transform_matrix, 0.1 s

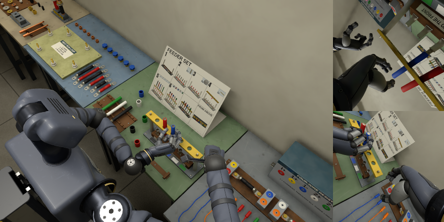R 481 -240 1002, 0 0 -100, 82 57 0, 50, tips 15 14 124, 24 79 125, 7 79 125, -10 40 66, -21 39 59. L 477 -38 1012, 86 49 12, -50 87 -1, 28, tips 16 -25 124, 24 -69 125, 6 -69 125, -10 -41 65, -21 -39 58. Base. Camera 11 -491 2027, 42 43 -80, 72 -69 0
right matrix: -0.573 0.820 -0.003 0.481 0.820 0.573 -0.001 -0.240 0.001 -0.004 -1.000 1.002; gripper: 0.050; thumb: 0.015 0.014 0.124; index: 0.024 0.079 0.125; middle: 0.007 0.079 0.125; ring: -0.010 0.040 0.066; little: -0.021 0.039 0.059
left matrix: 0.107 -0.496 0.862 0.477 0.055 0.868 0.493 -0.038 -0.993 -0.006 0.120 1.012; gripper: 0.028; thumb: 0.016 -0.025 0.124; index: 0.024 -0.069 0.125; middle: 0.006 -0.069 0.125; ring: -0.010 -0.041 0.065; little: -0.021 -0.039 0.058
base: 0.000 0.000 0.000

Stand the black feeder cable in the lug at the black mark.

right matrix: -0.573 0.820 -0.003 0.481 0.820 0.573 -0.001 -0.240 0.001 -0.003 -1.000 1.002; index: 0.024 0.080 0.125
left matrix: 0.108 -0.497 0.861 0.455 0.054 0.868 0.494 -0.029 -0.993 -0.007 0.120 1.031; gripper: 0.029; index: 0.023 -0.069 0.125; ring: -0.010 -0.041 0.066; little: -0.021 -0.039 0.060
